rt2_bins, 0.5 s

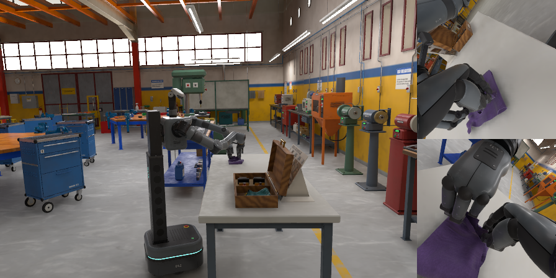R 648 80 852, 1 1 -100, 34 94 2, 0, tips 17 44 121, 25 58 124, 6 54 123, -14 43 56. L 575 122 851, 16 -6 -98, 26 97 -2, 0, tips 17 -45 121, 25 -58 124, 6 -54 122, -14 -42 56. Base. Camera -395 -2453 1429, 28 95 -15, 96 -29 -3

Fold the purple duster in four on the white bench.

0 129 132 124 128 128 128 255 128 128 128 128 128 128 128 128 128 128 128 128 130 132 123 128 128 128 255 128 128 128 128 128 128 128 128 128 128 128 128 128 128 128
